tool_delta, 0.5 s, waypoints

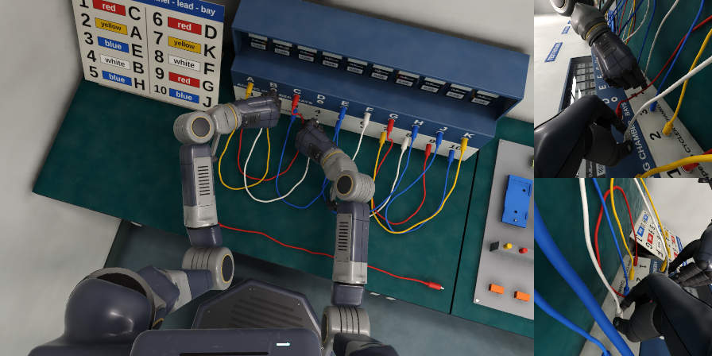R 110 1097 452, 21 56 80, -96 -4 27, 1, tips 15 36 124, 16 60 125, 7 45 64, -10 43 57, -21 42 52. L -3 1018 492, 25 56 79, -96 4 28, 2, tips 15 -34 124, 16 -57 126, 6 -44 64, -10 -43 57, -22 -42 52. Base. Camera 1148, -1 96 28, 100 1 0

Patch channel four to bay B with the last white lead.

R500500500500500500499t501508498i501492498m500500499r500500500l500499500 L496499504499502499498t502490497i502511496m500500499r500499499l501500499 B501500500
